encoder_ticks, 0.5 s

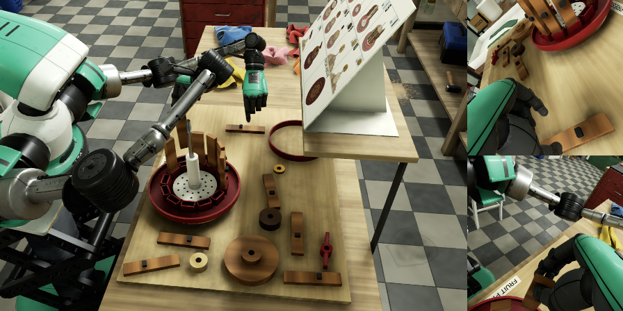R joints 122 11 -81 69 143 -92 -40, 421 83 231, -29 -8 -95, -41 91 5, 7, tips 15 35 124, 23 57 126, 7 57 125, -10 42 56, -22 42 51. L joints 83 46 -38 64 100 -103 -66, 587 299 85, -2 -6 -100, -8 100 -6, 25, tips 15 -19 125, 15 -75 126, 6 -44 74, -10 -40 65, -22 -39 60. Torso joints 153. Base. Camera 652 -749 826, -8 75 -66, 99 10 -1
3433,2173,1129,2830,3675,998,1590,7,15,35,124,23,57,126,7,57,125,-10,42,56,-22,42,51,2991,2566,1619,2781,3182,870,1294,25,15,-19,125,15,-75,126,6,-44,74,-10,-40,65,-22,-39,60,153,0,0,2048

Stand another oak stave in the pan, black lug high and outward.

3393,2153,1111,2795,3661,929,1554,0,16,51,119,22,50,123,6,49,122,-10,42,56,-22,41,51,2969,2554,1596,2776,3146,873,1221,25,15,-19,125,15,-74,126,6,-43,74,-10,-40,66,-21,-39,59,153,0,0,2048
